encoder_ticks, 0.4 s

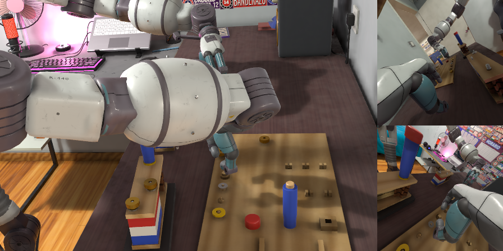R joints 77 40 -82 69 119 -71 -90, 707 -193 78, -3 8 -100, -29 95 8, 17, tips 24 32 133, 25 85 135, 9 54 93. L joints 59 46 -57 73 126 -59 -83, 726 206 99, 8 -42 -90, -15 89 -43, 60, tips 21 -18 153, 30 -98 154, 6 -99 154. Torso joints 549. Base. Camera 666 -1069 634, -2 89 -46, 100 -2 -10
2925,2504,1114,2833,3397,1235,1021,17,24,32,133,25,85,135,9,54,93,2714,2567,1396,2880,3477,1382,1101,60,21,-18,153,30,-98,154,6,-99,154,549,0,0,2048

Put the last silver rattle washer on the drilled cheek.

2903,2475,1115,2779,3380,1224,975,18,24,32,133,25,85,135,9,54,93,2714,2566,1396,2878,3478,1380,1099,60,21,-17,153,30,-99,154,6,-98,154,549,0,0,2048
